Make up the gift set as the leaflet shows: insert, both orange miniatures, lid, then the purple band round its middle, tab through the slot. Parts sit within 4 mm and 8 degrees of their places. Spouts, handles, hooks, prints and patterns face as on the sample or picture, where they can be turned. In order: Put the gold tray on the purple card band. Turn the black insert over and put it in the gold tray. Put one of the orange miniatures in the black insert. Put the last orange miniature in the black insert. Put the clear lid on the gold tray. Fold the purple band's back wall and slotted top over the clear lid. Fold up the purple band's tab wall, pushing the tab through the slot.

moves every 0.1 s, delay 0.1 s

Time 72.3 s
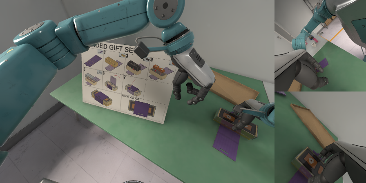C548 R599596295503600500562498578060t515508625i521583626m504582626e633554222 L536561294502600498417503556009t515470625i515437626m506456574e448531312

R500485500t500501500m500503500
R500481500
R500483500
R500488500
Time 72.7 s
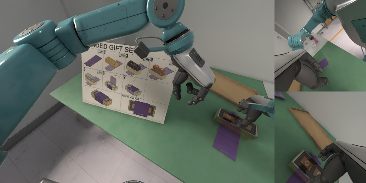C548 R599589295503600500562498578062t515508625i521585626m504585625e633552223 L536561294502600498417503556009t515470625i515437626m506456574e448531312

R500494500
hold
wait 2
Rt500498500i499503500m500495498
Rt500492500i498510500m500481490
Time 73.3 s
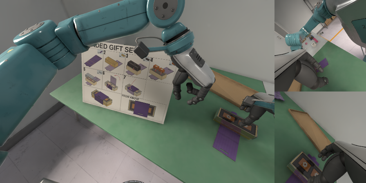C548 R599587295503600500562498578062t515508625i521585626m504585625e633552223 L536561294502600498417503556009t515470625i515437626m506456574e448531312

Rt500485500i496515500m501462470
Rt500482499i495514499m502465455
Rt500487498i496511498m502479461
hold
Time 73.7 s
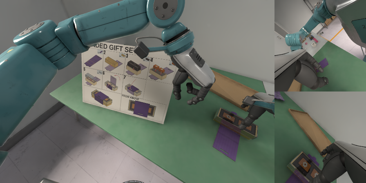C548 R599587295503600500562498578067t515492624i517601625m505546589e633552223 L536561294502600498417503556009t515470625i515437626m506456574e448531312

Rm501499492
hold
hold
Lt500504500i500494501m500500504
Lt500517502i501480502m499498519
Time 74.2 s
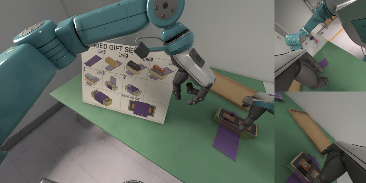C548 R599587295503600500562498578071t515488623i515603624m506544575e633552223 L536561294502600498417503556009t515470625i515437626m506456574e448531312

Lt500531501i503466501m497478543
Lt501534499i504466498m496445546
Lt501528496i505476496m499445531
hold
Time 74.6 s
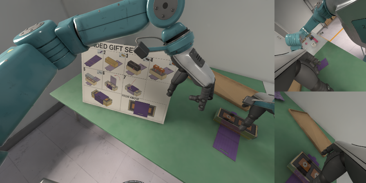C548 R599587295503600500562498578071t515488623i515603624m506544575e633552223 L536561294502600498417503556074t515501626i518401626m503424623e448531312

Lm501481500
hold
hold
hold
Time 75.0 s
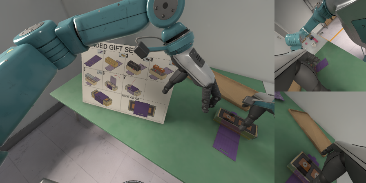C548 R599587295503600500562498578071t515488623i515603624m506544575e633552223 L536561294502600498417503556096t515512623i521395625m504395626e448531312

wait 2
R499500499500498500500t500503501i500496501 L503503498500499498500t500491502i500503501m500503500
R499500499500495500500t500508501i500490501 L508506495500497495500t500485502i500509501m500508500
R498501497500490500500t500511501i500488500 L514511491500495492500t500483502i500512501m500511500
R496502495500485500500t500512500 L519516488500493488500t500487500i500511500m500511500
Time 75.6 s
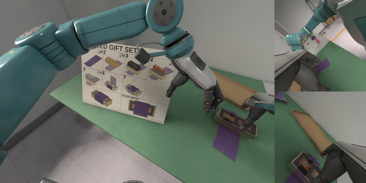C548 R599587295503600500558498582062t515493624i515596626m506544575e633551222 L538563293507600498416507554087t516502625i521402626m504399626e447533312

R495502494499479500500t500510498i500493493 L526521484500490484500t500490500i500509500m500512500
R495502493499475501500t500507497 L531526481500488481500t500490500i500510500m500512500
R494503493499474501500t500505494 L533527479499488480500t500489500i500510500m500512500
R494503493499475501500t500502500i500499501m500500499 L532526478499489480500t500496500i500509500m500512500
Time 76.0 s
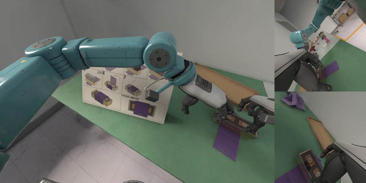C548 R597588292503600500530499596044t515506622i516586620m506544575e634548213 L551572286530595501413527541060t516489625i521415626m504414626e447540313

R494503493499475501500t500500499i500500499m499500500 L531527478500490480500t500498500i500505500m500505500
R494502493500474501500t499501498 L531528478500490480500t500498500i500505500m500505500
R494502492500474501500t499501497 L529529480499490482500i500504500
R494503492499473501500 L524531485500491485500t500497500
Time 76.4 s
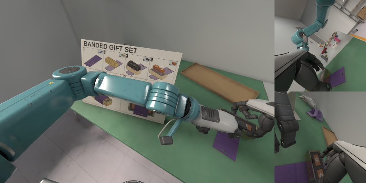C548 R594589289502600500492500600042t515507620i516585619m506544574e635543204 L565583277555584506419551528047t516484625i521422626m504423626e451560310

R494504492499472500500t500500499m501500500 L516529491500493490500t500498499i500503499m500502499
R494503492499472500500 L508523496t500499500i500501500m500501500
R494503492499472500500 L503514499
R494504493499473501500
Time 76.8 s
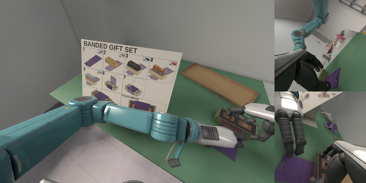C548 R591590285502600499454502589042t515508618i516586619m506544574e634541200 L571593273564577510424561521042t516482624i521425626m504425625e455583299

R494508494499476501500 L500502500
R495514494499480500500
R497518496499486500500
R498519498499493500500
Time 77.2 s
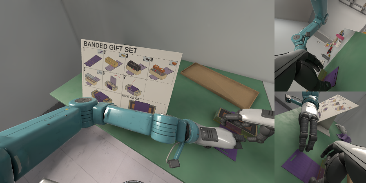C548 R589595283502600499428502569042t515508618i516586619m506544574e634542202 L571594273564577510424561521042t516482625i521425626m504425626e454584298

R499513499500497500500
hold
R500501500
hold
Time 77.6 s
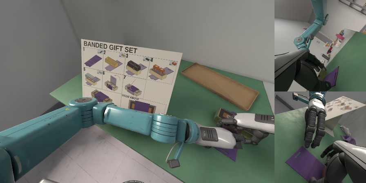C548 R589599283502600499425502566042t515508618i516586619m506544574e634544204 L571594273564577510423561521042t516482625i521425626m504425626e454584298

hold
R501503499 L500501500
R502507499 L500503500
R502509499499501499500 L500505500
R501510500 L499506500
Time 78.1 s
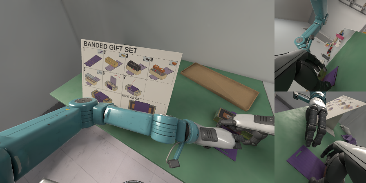C548 R589601282502600498425502566042t515508618i516586619m506544574e634544203 L571595273563577510423561521042t516482625i521425626m504425626e454584298

R500510500500500500500 L499506500501499499500
R500508500 L500505500
R500505499i499501501 L500502500500500500500
hold
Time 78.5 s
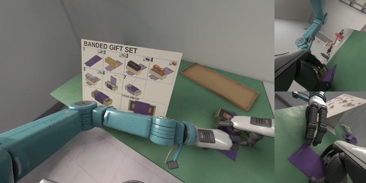C548 R589604283502600499425502566042t515508618i516585618m506544574e635545204 L571597273564576511424561521042t516482625i521425626m504425626e454587296

hold
L501500500
R501505500i500502501
R501506500t500505493i500496493
R501507499
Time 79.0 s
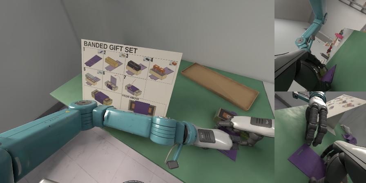C548 R589604283501600499425501566042t515508618i515584618m506544574e635545204 L571597273564576511424561521042t516482625i521425626m504425626e454586297

R501507499t500505492i500495492
Rt500503499i500498501
Rt501503503i501494503m500500498
Rt500504503i501493503m500500497
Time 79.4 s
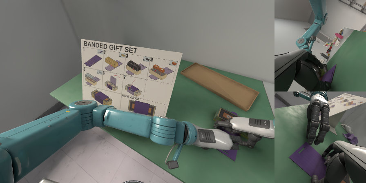C548 R589605282502600498425502566039t515511611i515585611m506544574e634545204 L571597273564576511424561521042t516482625i521425626m504425626e454586296

R501501500t500506499i501492499m500500497
R501500500497500501500m500500497
R502498500495500503500m500500497
R502496501494500505500
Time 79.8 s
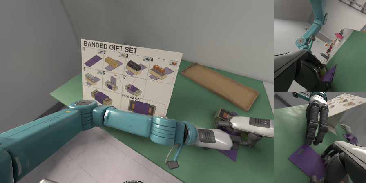C548 R589605282501600497425503566039t515510613i515583613m506544571e634545204 L571597273564576511424561521042t516482625i521425626m504425626e454586296

R501494502493500506500m500500497 L502500499
R501495502492500506500 L506500499
R501496502494500505500m500500497e500501509 L510501499
R501498501497500503500 L514500499
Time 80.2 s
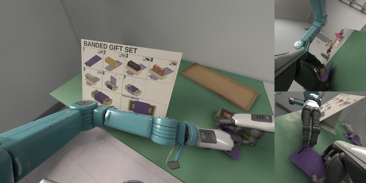C548 R589603282493599487425503566038t516511613i515584613m507544568e634548207 L572597273564576511424561521042t516482625i521425626m504425626e455586296

L515500499
R500502499500500499500m500501498 L512500499
R499503499501500499500 L507500499
L503500499
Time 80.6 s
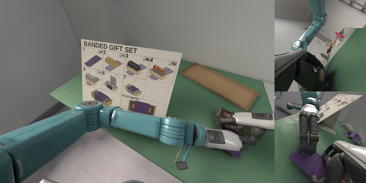C548 R590602283491598485425503566039t516511613i515584613m507544565e634547208 L578597273564576511424561521043t516482625i521425626m504425626e460586295

hold
R500500500 Lt499499500
hold
Rt500504499i501494499 Lt499498499
R500497500t500501500i500498500
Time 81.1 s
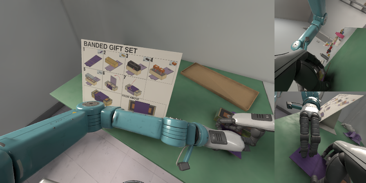C548 R589603282491599486425503566039t515511613i515584613m507545564e635547208 L578597272564576511424561521043t515483625i521425626m504425626e461586295

R500494500t500499501i500501501
R500490500t500499502i500502502
R501485501499500501500t500497504i500503504
R504476505498500502500t500495508i500506511m500499504 Lt500501501
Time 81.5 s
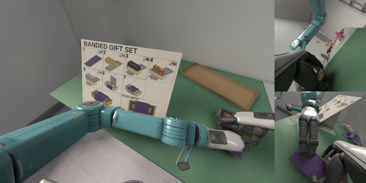C548 R589600282491598485425503566041t515510615i515586615m507545564e635547208 L578597272564576511424561521041t515481624i521425626m504425626e461586295

R508471510497500504500t498492509i500506510m500499507
R517480520493500508500t498493506m500499507
R526492530489500510500t501496503i500503502m500500506
R527499532488500511500t503498501
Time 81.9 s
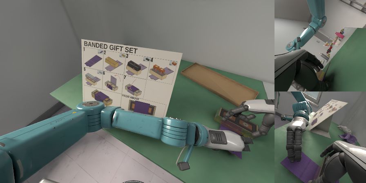C548 R595591288482596478425501566052t514501624i515593625m507543571e635548213 L578597273564576511424561521042t515482625i521425626m504425626e461586295

R524501528489500509500t503498500i500501500
R518501520492500506500t500499500m500500501
R511501513495500504500t499499500
R505501506
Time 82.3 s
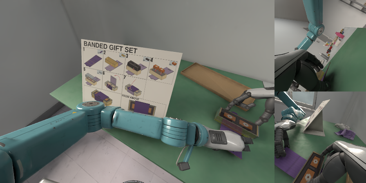C548 R603590298471589465425501566054t516499624i515594625m507544574e631554230 L578597272564576511424561521042t515482625i521425626m504425626e461586295

R501501502499500500500
hold
hold
hold
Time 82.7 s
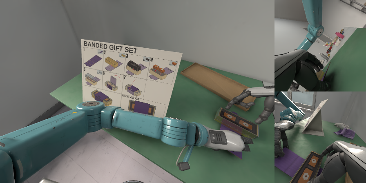C548 R604590299470588464425501566055t515499624i515594625m507544574e630554233 L578597272564576511424561521042t515482625i521425626m504425626e461586295

R501505499501499500500
R502509499
R501510499
R500507499 L500499501
R500504500 L501492501
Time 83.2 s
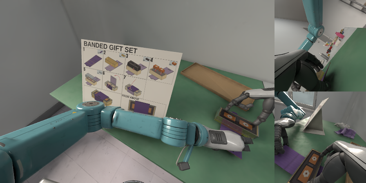C548 R604593299470588464424501565055t515499624i515594625m507544574e630555233 L578597272564576511424561521042t515482625i521425626m504425626e461586295

L504485503
L507477505
Rt498500500 L509472508501500500500
L512471512503500499500e513470514
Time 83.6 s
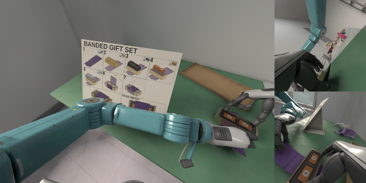C548 R604593299470588464424500565055t516499624i515594625m507544574e630556233 L580592274564576511424561521043t515482625i521425626m504425626e463582297

Rt498501500 L515473515504500499500t500499499e513463516
L518477518505499499500e514459514
R500503499i499501500 L520481520506499498500e514465508
Rt497501500 L521486522507499498500
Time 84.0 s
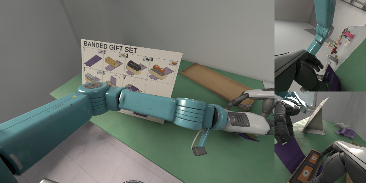C548 R604593299470589464424500565055t516499624i515594625m507544574e630556233 L586580280565575515424561524042t515482624i521425626m504425626e469567303

L521491523507499498500t500499500
L520499523506499498500
L518505520505499499500
L512511513502498500500
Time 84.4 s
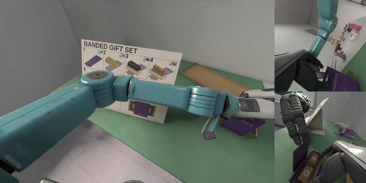C548 R604594299470589464424500565055t516500624i515594626m507544574e630556233 L595577290566571523426560529042t515481624i521425626m504425626e475559303

L506515506498498501500
L500517501494497502500
L497517497492495504500
Rt497500500 L496516495490494505500
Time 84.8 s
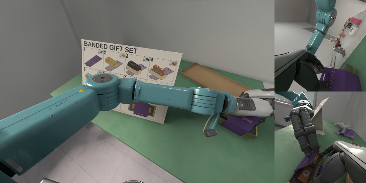C548 R604594299470589464424500565055t516499624i515595625m507544574e630556233 L598582293565573523424560526041t515481624i521425626m504425626e477561301

L496514494489494505500
L496514495488493504500
L496514496488492504500t500501500
Rt497500499 L499513498489492503500e501510495
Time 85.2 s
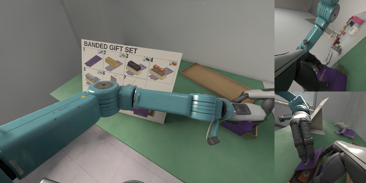C548 R604594299470589464424500565055t515499625i515594625m507544574e630556233 L596588290558580517418557509041t515481624i521425626m504424626e477567299

L501513500491492501500e502505497
L502513501494493500500e502505496
Rt497500500i500500499 L502512502495494500500m500500499e502506495
L502510502496495501500e502505496
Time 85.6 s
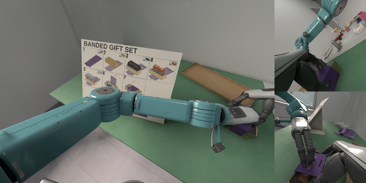C548 R604593299470588464424500565055t515499624i515595625m507544574e630556233 L595594290554583513417555492042t515481624i521425626m504424626e478571297

R500502500i500499500 L501508502497496501500m500501499e502503498
R501497500 L501505501e501502499
R501493501 Le500500499
R501493501t499500500 Li501500499m500501500
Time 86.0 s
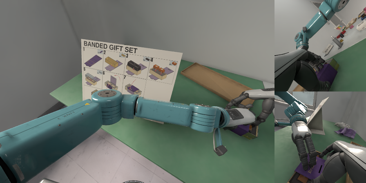C548 R604593299470588464424501565055t514499624i515594625m507544574e630555233 L596597290553584512417554485042t515482624i521425626m504424625e478572296

Rt502500500
hold
Ri500501500 Lm500501501
hold
R501500502t501505499i500494496 L500501500
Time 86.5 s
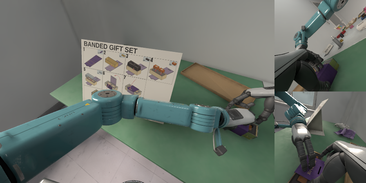C548 R605591299470588464424501565055t514499624i515594625m507544574e630555233 L596597290553584512417554485042t515482624i522425625m504425625e479572295

R503499504t501509495i500488488 L500502500
R507498508t501513487i501487484 L500503500
R511498513t501512484i501489486 Li499500500
R511500514502500498500t500509487i501490493
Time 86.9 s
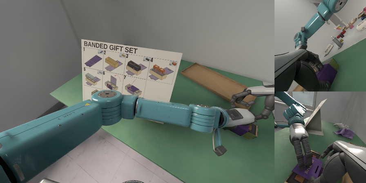C548 R607591302470588464424500565036t516511616i516580612m507544574e629555236 L596597290553584512417555485042t515482624i522425625m504424625e478572296

R508503510505500495500t501510493i501490498
R505506506509500493500t500504498i500499499
R504510504511500492500t501510497i501492497m500500498e507497485 Lm501501500
R504512503512501490500t500502500i500497500m500500501
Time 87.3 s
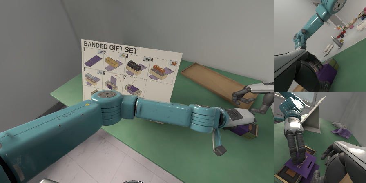C548 R610593306477593472424500565023t516520607i517572608m507544574e628555238 L596597290553584512418555485042t515482624i521425625m504424625e478573295

R503513503513501489500t500502500m500500501 Lm501502500
R503512503514500489500
R503511503512500491500t500502499i500496499m500500499
R502511502510500492500t501509497i502490496m500500497
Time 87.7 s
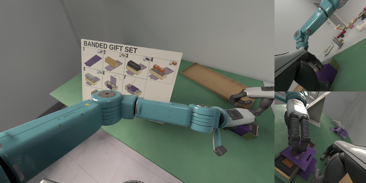C548 R612598308492599491424500565018t516523607i517568608m507544574e631554229 L596597290553584512418555485042t515482624i521425625m504424625e478572295

R501513501508500494500t501500500i500500499m499500500
R500513500505500496500t500499501i499504501m500500501
R500511500m500500502 Lm500503500
R500509500
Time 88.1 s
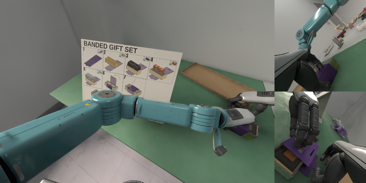C548 R612603309500600500424500566015t517526606i517567607m506543574e632554224 L596597290553584512418555485042t515482624i521425625m504424625e478572295

R500508500
R500508500
R500508500
R500506500
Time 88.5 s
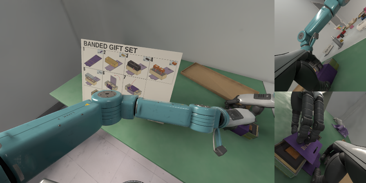C548 R612606308500600500425500566016t517525607i517568608m506543574e632555224 L596597290553584512418555485042t515482624i521425625m504424625e478572295

Lm500503500
R500503500500500500500
hold
Rt501500500
Rt501503500i500498501
R500503500500499500500t501505500i501496501
R501502501 Lm500504499
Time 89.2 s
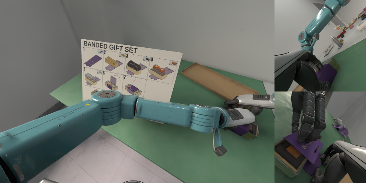C548 R612607309500600501425499566016t517525606i517568607m506543574e632555224 L596597290553584512418555485042t515482624i521425625m504424626e478572295

Ri500495500
Rt500502500i500495500
hold
Rt500502500i501496500
